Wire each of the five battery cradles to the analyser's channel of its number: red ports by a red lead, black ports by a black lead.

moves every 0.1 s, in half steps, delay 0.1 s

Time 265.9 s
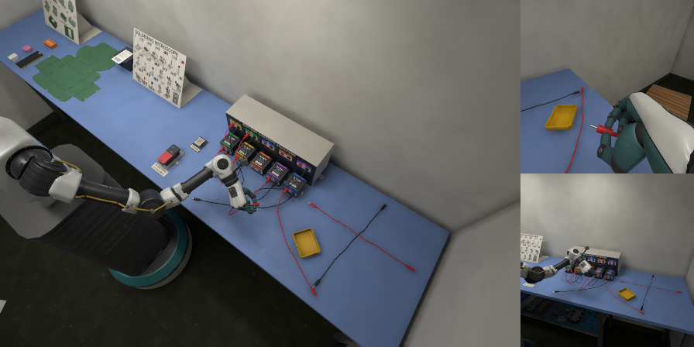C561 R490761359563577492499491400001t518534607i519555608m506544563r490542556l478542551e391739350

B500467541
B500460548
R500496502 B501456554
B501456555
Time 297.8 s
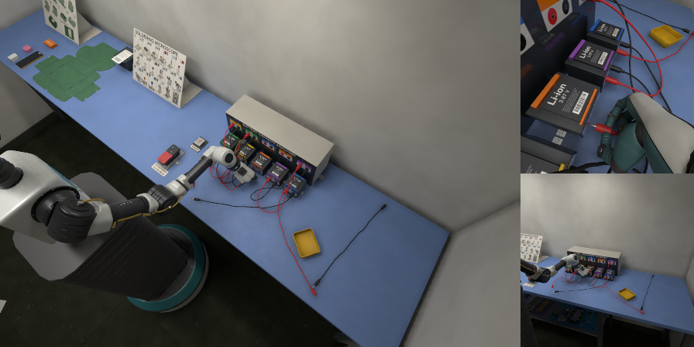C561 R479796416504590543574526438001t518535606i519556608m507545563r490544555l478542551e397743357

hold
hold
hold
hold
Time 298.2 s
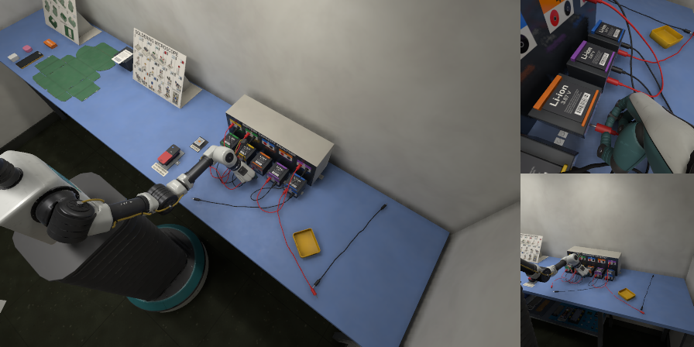C561 R479796416504590543574526438001t518535606i519557608m507545563r490544555l478542551e397743357

hold
hold
hold
hold
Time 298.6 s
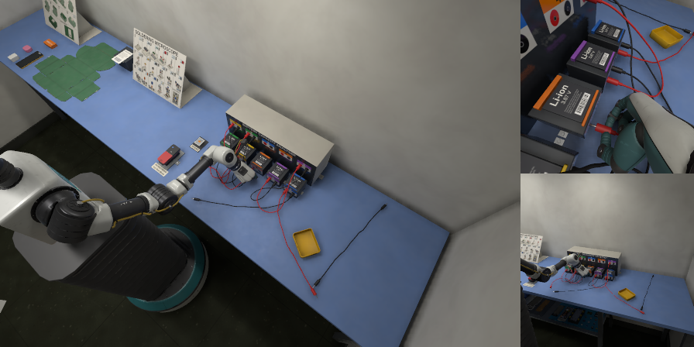C561 R479796416504590543574526438001t518535606i519557608m507545563r490544555l478542551e397743357

hold
R498496502503502496500t500510496i501491495
R497494504505504495500t501511495i502489494
R497494506
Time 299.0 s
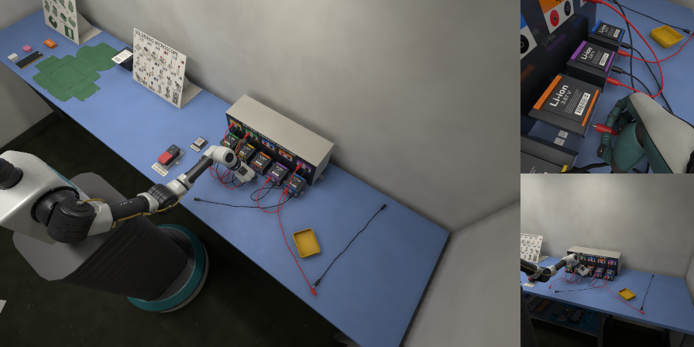C561 R479796416506590544574525437001t517535606i519557608m507545563r490544555l478542551e396744357

R500492510t501512494i500487493
R502490514502498498500t501514493i495485490
R501490516t502516491i495484488
R501492516t504518490i498480486
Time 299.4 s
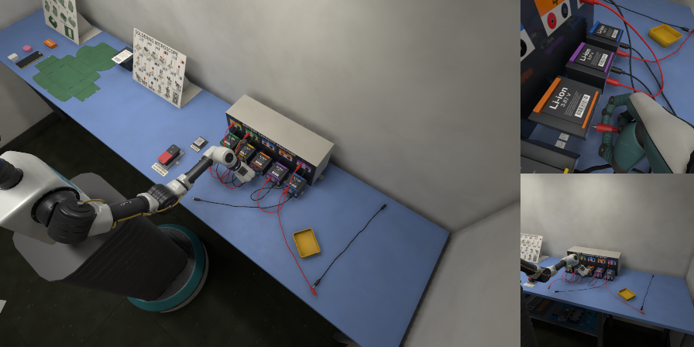C561 R480796417507589545573526437000t515537605i523557609m507545563r490544555l478542551e397743358

R504494515t505520488i502478483
R505494515t506522486i505476482
R507494517
R509494518
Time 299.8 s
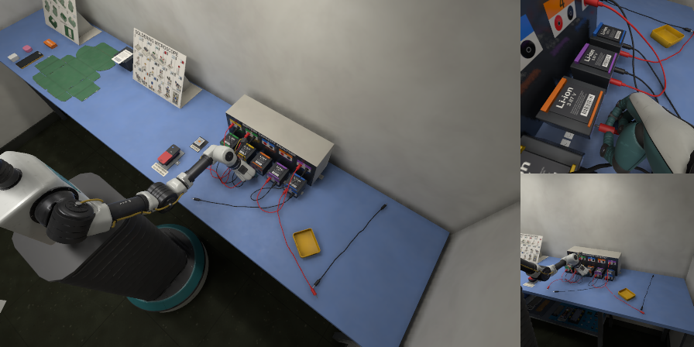C561 R480796418507589545573526437000t514537605i518558609m507545563r490544555l478542551e398741359

R509492520
R509492520
R508490524
hold
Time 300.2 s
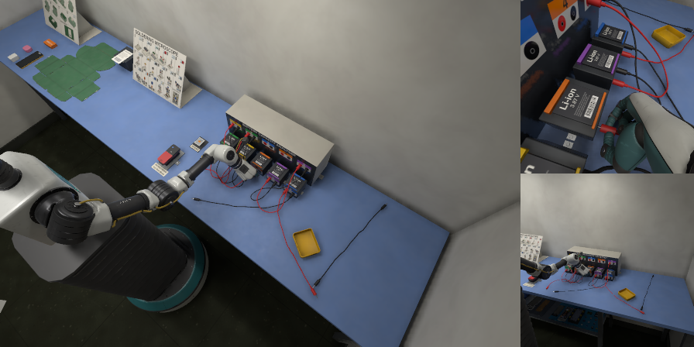C561 R481796419507589544573526437000t514537605i518557608m507545563r490544555l478542551e399739361

R507492519502500498500
R501494508507500493500
R496494499512502488500
R496496499510502492500
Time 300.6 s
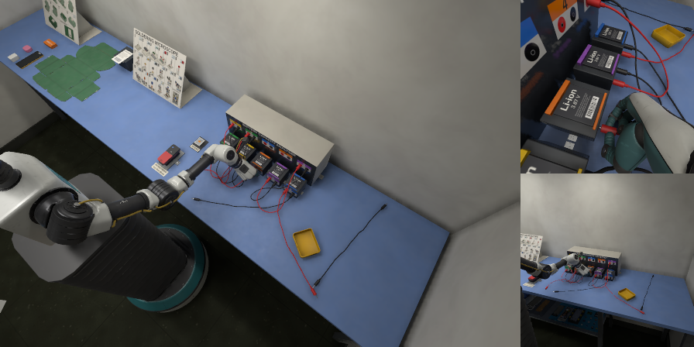C561 R481796419509588546573526437000t513537605i518557608m507545563r490544555l478542551e398740360

hold
hold
hold
hold
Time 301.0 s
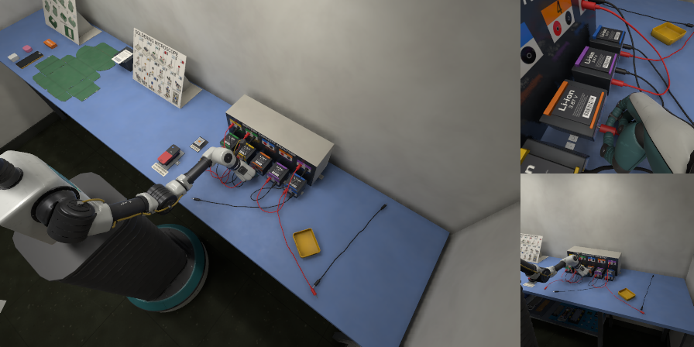C561 R481796419512586549573526437000t514537605i518557608m507545563r490544555l478542551e396744357

hold
hold
hold
hold
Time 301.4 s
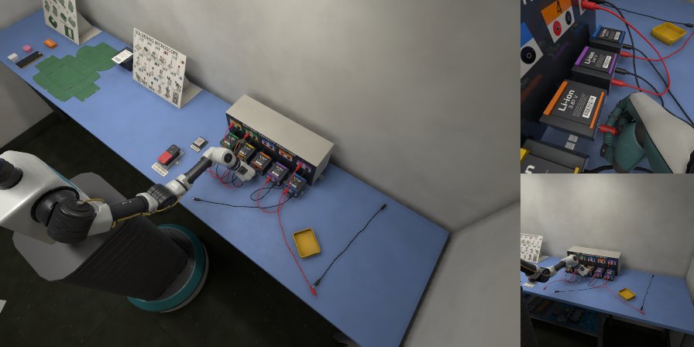C561 R481796419512586549573526437000t514537605i518557608m507545563r490544555l478542551e396744357

hold
hold
hold
hold
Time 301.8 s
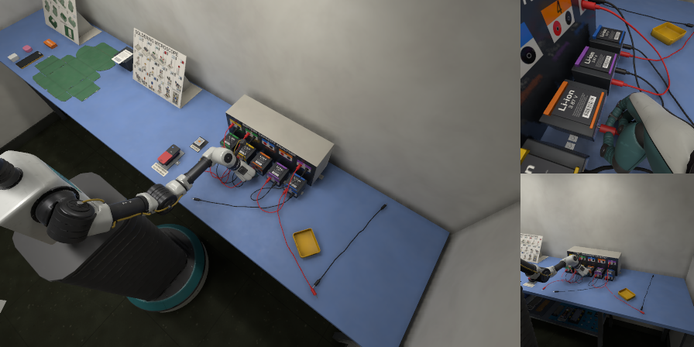C561 R481796419512586549573526437000t515537605i518557608m507545563r490544555l478542551e396744357

hold
hold
hold
Rt506521487i505478484r500499501
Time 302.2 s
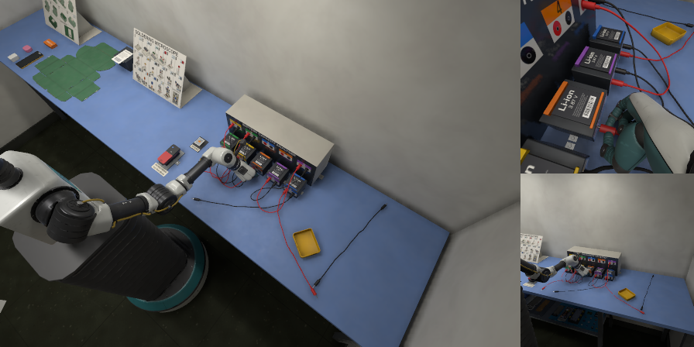C561 R481796419512586549573526437000t515537605i518557608m507545563r490544555l478542551e396744357

Rt505513493i503486491m500499504r500500503l500500502
Rt503500499i500499497m500499506r500496506l501497505
Rt503494501i499506499m500498509r500499506l500499506
R498494502t503493502i499507499m500498506r500499504l500499504
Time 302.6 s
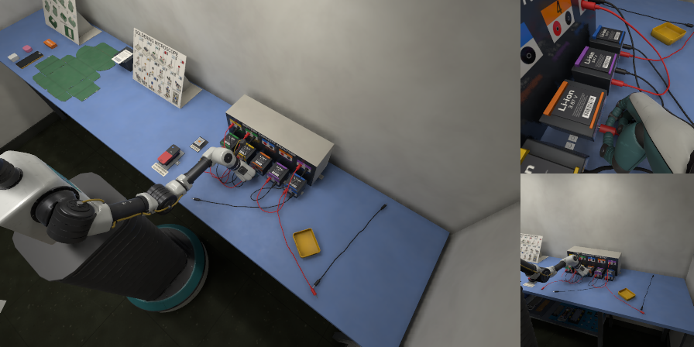C561 R481796419512586549573526437001t515535605i518558608m507544567r490541560l479540554e396744358

R498494500t502494502i499506500m500499504r500500502l500500502
Rt501498500i500502500m500500502r500500502l500500502
Rm500501502
R494498497500498500500t499501499i500499500r500500502
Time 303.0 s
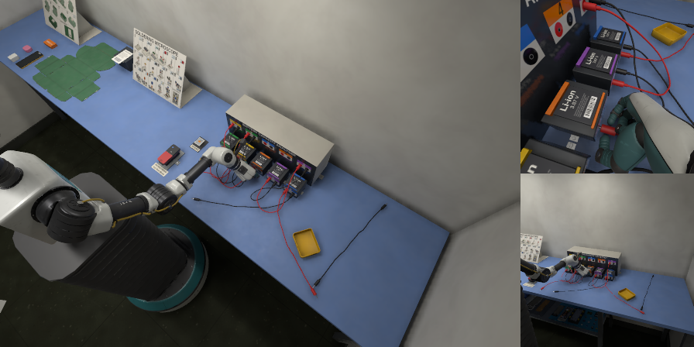C561 R481796420512586550573526437009t518529607i518565608m507543573r490541563l478540557e396744357

R491500492498494502500l501500501
R486500487495492503500r500499501
R484500485495490505500r500499501
R486500487495490505500r500499501l500499501
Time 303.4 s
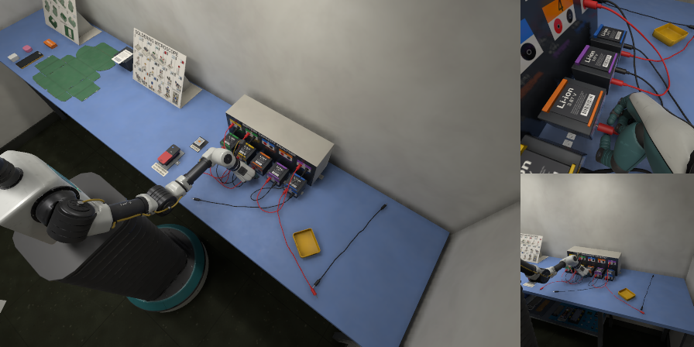C561 R479796418509587548575526440008t517530606i518564608m507543574r490541565l479540559e395745355

hold
hold
hold
hold
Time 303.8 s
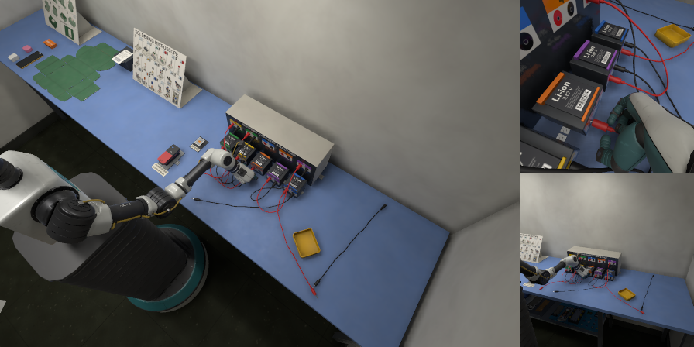C561 R478797417506588547577526442008t517530606i518564608m507543574r490540566l479539560e395746355

hold
Rt500504500i500495500
hold
Ri500495500
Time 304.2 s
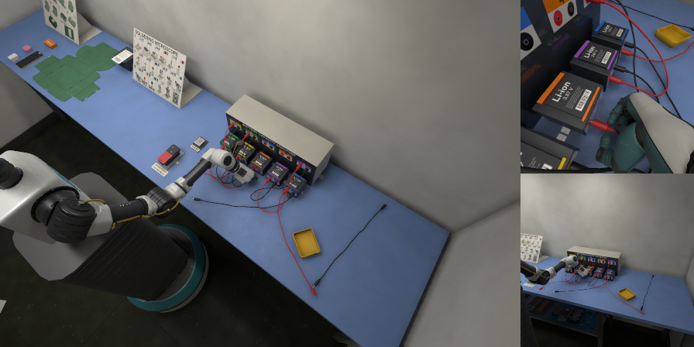C561 R478797417506588547577526442005t517532606i518562608m507543574r490540566l479539560e395746355

Rt500502501i500499500
Ri500501500
Rt500498500i500499499
Rt501504496i502492496m500500499r500501499l500500499
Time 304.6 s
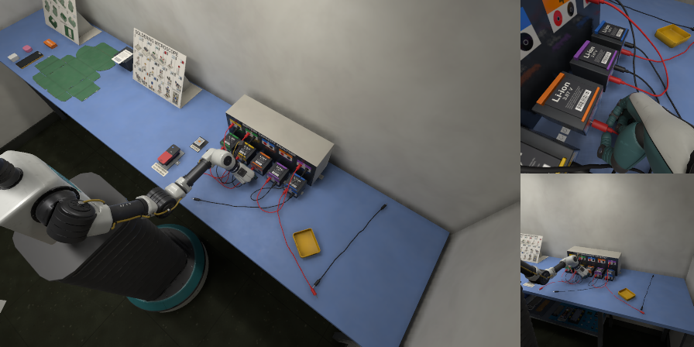C561 R478797417506588547577526442002t517535607i518561608m507543574r490540566l479539560e395746355

Rt501509494i502487494m500500497r500500497l501500497
R498496502t502512494i503487493
R501494508t502512494i503487493m500500497r500500497l501501497
R504492513t503514493i502486492m500500497r500500497l501500497
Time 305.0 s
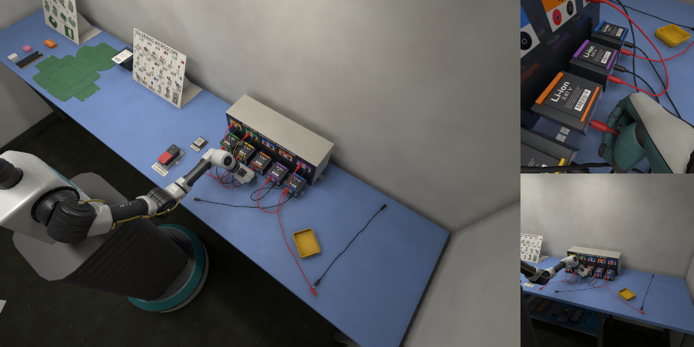C561 R478797416505588547577526442000t517537604i523556606m507543571r490540563l479539557e395746355

R507490517t503516491i499484490m500500497r500500497
R507492519t505518489i504482488m500500497r500500497l500500498
R508492522t506520487i504480486m500500497r500500497l500500498
R510490524m500500497l500500498
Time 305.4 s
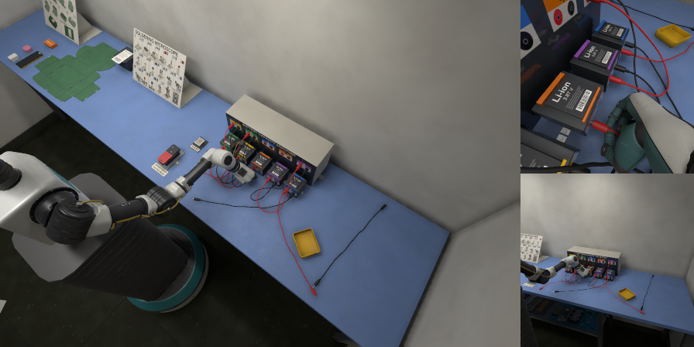C561 R478797417505588546577526441000t514538604i519555606m507544568r491540560l479539554e396745356

R511488528t507518489i504481488m500500497r499501498l500501498
R511486528m500500497
hold
R501486516i504480486m500501499r500501499l500501499
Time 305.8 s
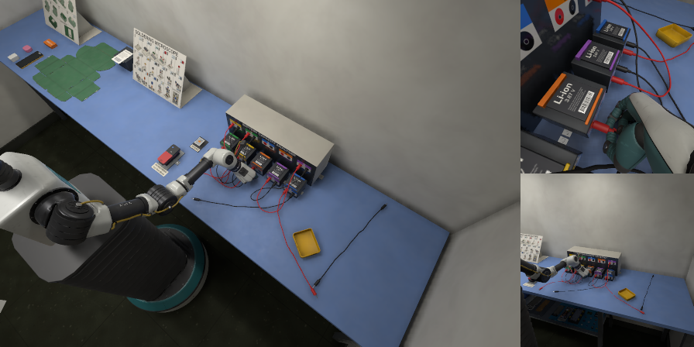C561 R480798418506588546576526441000t513543601i519554606m507544564r490541557l479540552e397743357

R495486503
R492488499
Rt507516490i505479486m500501499r500502499
R493488503t506517489i505479485l500501500
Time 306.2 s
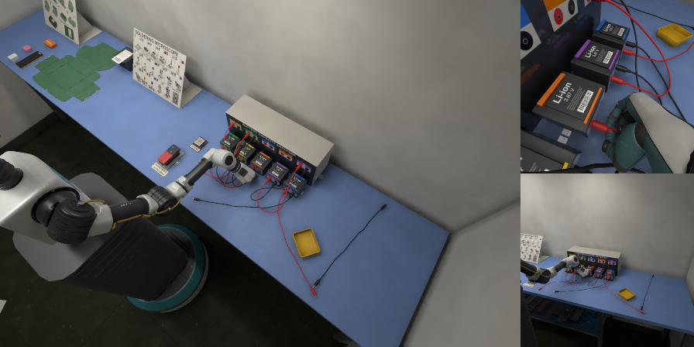C561 R479798417506588547577526441000t515543602i519554606m507544563r490541557l478541551e396745356

Ri505479485
Rt505517489i505478484
Rt504518487
Rt504519487
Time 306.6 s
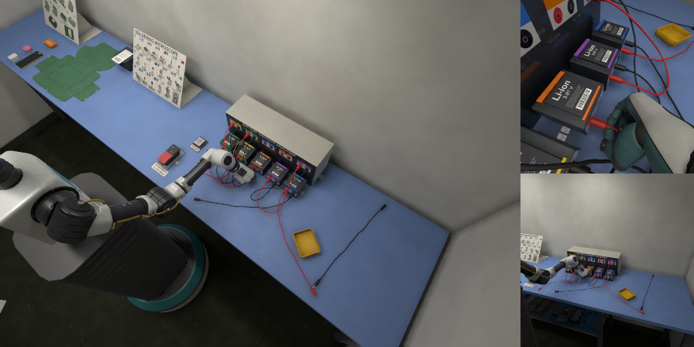C561 R478798417505588547577526442000t517543604i519551606m507545562r490543556l478542551e395745355

Rt504518488i505481486m500500501
Rt502510494i502490493m500500502r500499502l500499501
Rt501495500i500505499m500499507r500499504l501498505
Rt500487503i498514501m499498510r500498509
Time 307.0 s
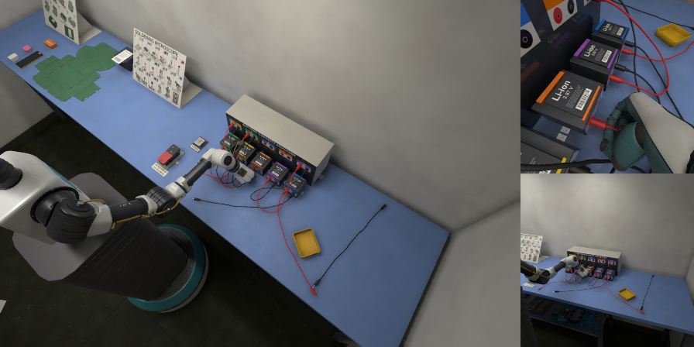C561 R478798417505588547577526442000t517542604i519551607m507545564r490542557l478542552e395745355

Rt500485504i498515501l500499503
Ri498515502m500500505r500499505l500500502
Rt500496500i499509501m500500503l500500502
Rt500500499i499501500r500500501
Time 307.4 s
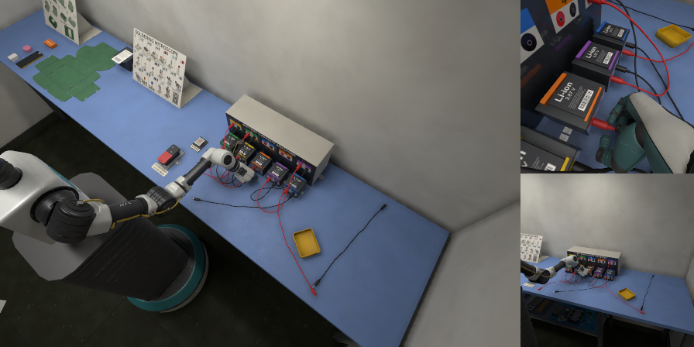C561 R479797418506588547577526442011t517529608i518566608m506543573r490541565l478540556e396745356

R497492495i500497500m500500501l500500502
R494480487499494504500
R494466475498488510500
R497458461498480512500i500499500l501499501
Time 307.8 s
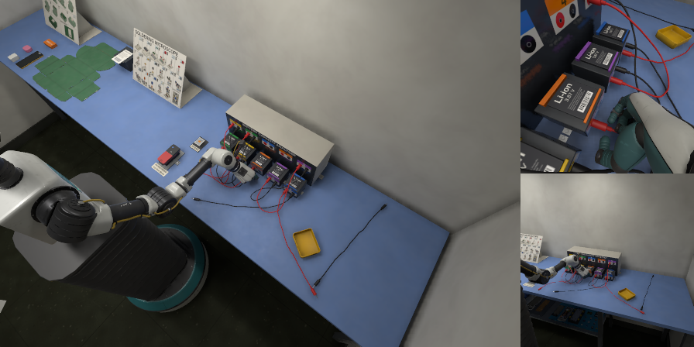C561 R478795416503588547578527444011t517529607i517566608m506543574r490541566l478540559e396746353

R497456445494470513500i500499500
R499456425487456514500
R499454413485444516500
R499460413485436516500
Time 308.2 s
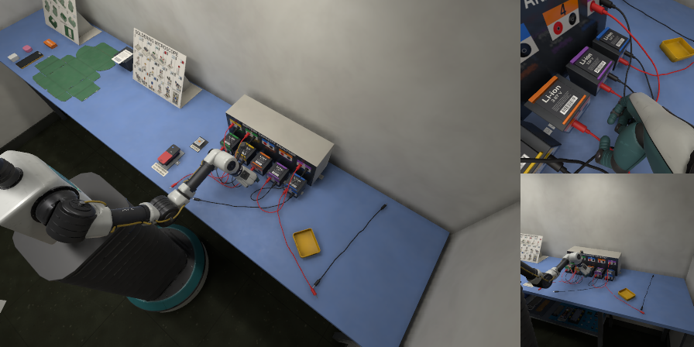C561 R478787403484590540587532462010t517529607i517565608m506543574r490541566l479539559e402749341

R500466419486434512500
R501468427488434508500
R501466433490434508500
R505462436493432507500
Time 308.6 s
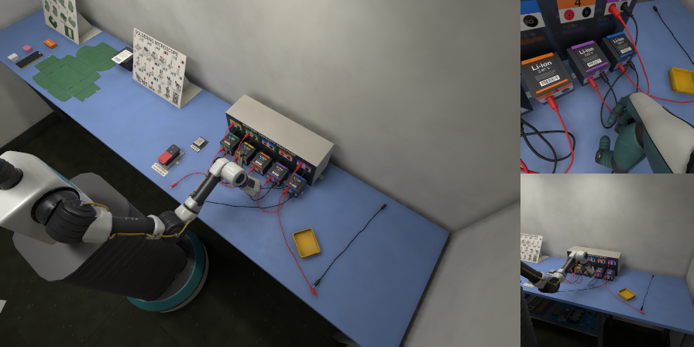C561 R477780386463591519593537501010t517529607i517565608m506543574r490541566l479539559e412747326

R509464439497432506500
R509468439501434504500
R505476438503434507500
R499492435506434511500
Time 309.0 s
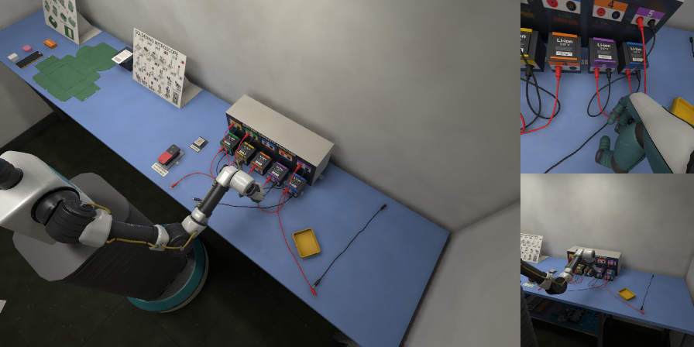C561 R479774372456590497581541543010t517529607i517565608m506543574r490541566l479539559e421741313

R496502432510436514500
R494504428516438513500
R496496428522440512500
R500488433525448508500
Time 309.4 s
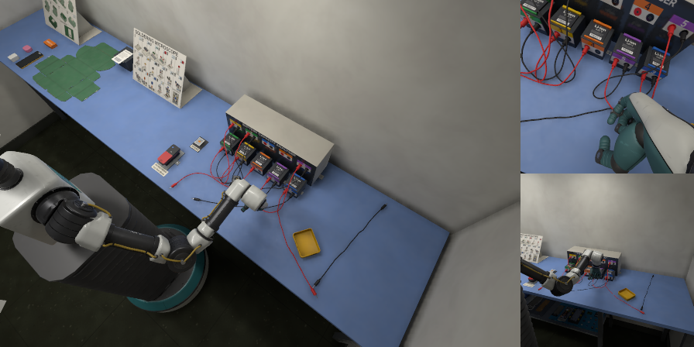C561 R479775357453587483549542576010t517529607i517565608m506543574r490541566l479539559e427732298

R501482447523462506500
R499486471516480503500
R497494491506492501500
hold
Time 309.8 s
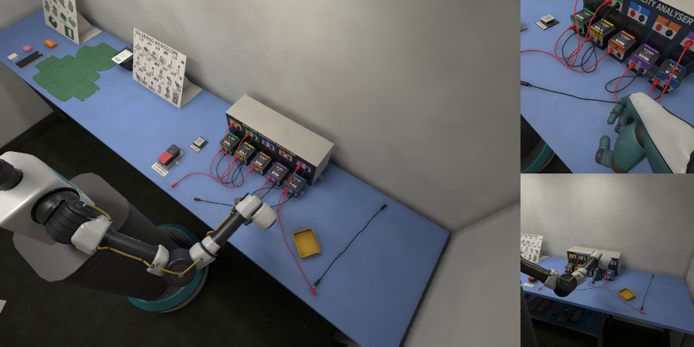C561 R480772348454587484529531591010t517529607i517565608m506543574r490541566l479539559e429726291

hold
hold
B500499501
B500495503
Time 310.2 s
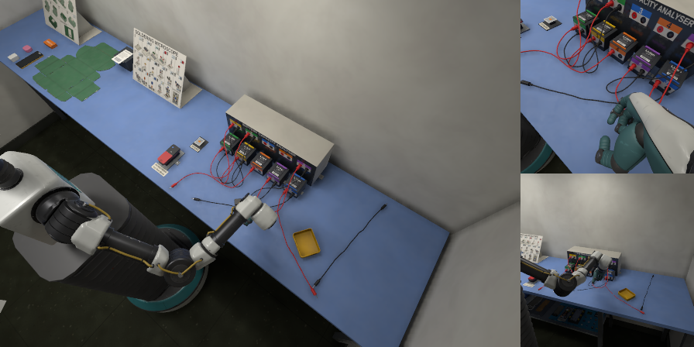C561 R480773349454587484528532591010t517529607i517565608m506543574r490541566l479539559e429726292

B499489505
B499484508
B499479510
B499474513
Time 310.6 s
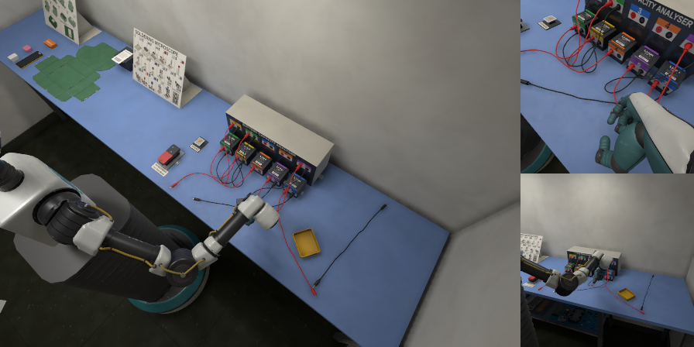C561 R482772348454587483527532591010t517529607i517565608m506543574r490541566l479539559e433726291

B499470515
B499466517
B498463518
B498459520
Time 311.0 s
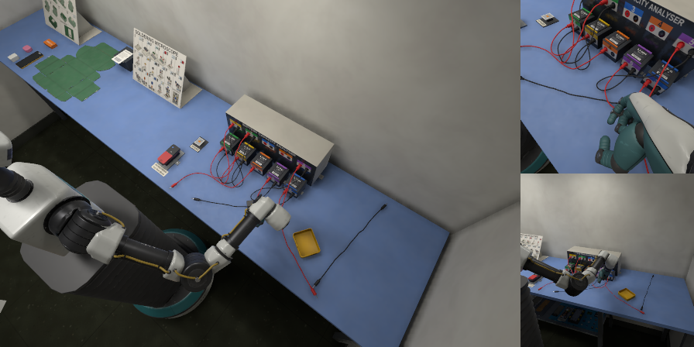C561 R491773347455587481523532592010t517529607i517565608m506543574r490541566l479539559e444726288

B498457521
B498454523
B498452524
B499451524
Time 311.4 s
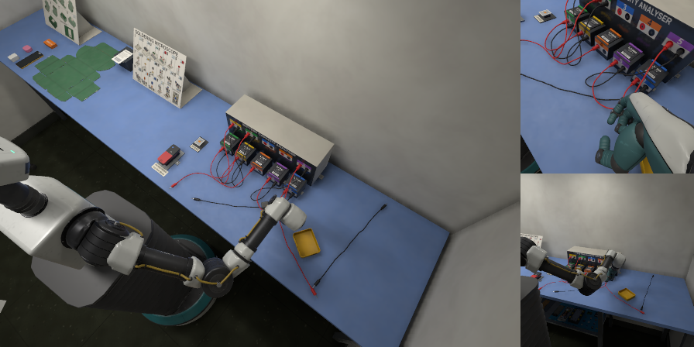C561 R506773346456587478517532593010t517529607i517565608m506543574r490541566l479539559e466726283

R498496502 B499450525
B498451524
B498450524
B498452524
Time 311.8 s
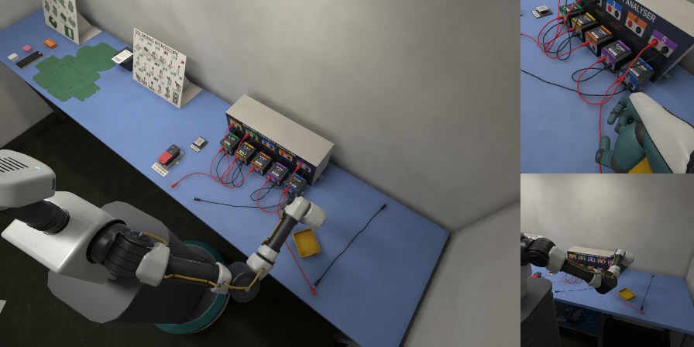C561 R520773346457587475511532594010t517529607i517565608m506543574r490541566l479539559e481726281

B498454523
B498455522
B499458521
B499461520
